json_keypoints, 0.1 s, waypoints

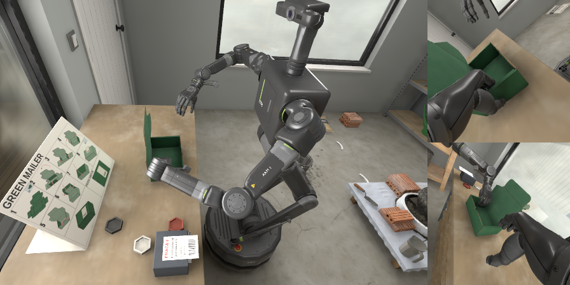R 389 -231 956, 20 28 -94, 53 77 34, 79, tips 15 0 124, 21 94 125, 4 94 125, -13 93 122, -28 94 107. L 479 91 832, 0 -12 -99, 2 99 -12, 4, tips 15 -35 124, 19 -55 125, 4 -54 124, -12 -53 120, -27 -55 109. Base. Camera 405 765 1624, -13 -74 -66, -99 10 9
{"right": {"points": [365.4, -264.6, 1068.4, 363.0, -269.0, 938.8, 415.3, -192.8, 972.6], "thumb": [15.0, 0.0, 124.2], "index": [20.6, 93.6, 125.1], "middle": [3.9, 93.5, 125.0], "ring": [-12.5, 93.5, 121.5], "little": [-27.5, 94.4, 107.3]}, "left": {"points": [479.4, 105.1, 950.7, 479.6, 102.9, 830.1, 479.2, 78.8, 832.9], "thumb": [14.5, -35.1, 123.7], "index": [19.0, -54.7, 125.0], "middle": [3.8, -54.1, 124.4], "ring": [-12.2, -53.3, 120.1], "little": [-27.0, -55.1, 108.8]}, "base": [0.0, 0.0, 0.000]}

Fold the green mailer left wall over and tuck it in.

{"right": {"points": [365.4, -264.6, 1068.4, 362.8, -269.4, 938.6, 415.6, -192.4, 972.8], "thumb": [15.5, 0.2, 124.2], "middle": [4.1, 94.1, 125.0], "ring": [-12.5, 94.3, 121.4], "little": [-27.4, 95.3, 107.1]}, "left": {"points": [482.9, 106.8, 950.8, 482.9, 102.2, 830.5, 481.1, 82.4, 832.9], "thumb": [17.3, -52.1, 117.8], "index": [19.5, -42.4, 119.9], "middle": [4.4, -50.9, 123.1], "ring": [-12.2, -52.5, 119.4], "little": [-27.0, -54.9, 108.7]}, "base": [0.0, -0.2, 0.000]}
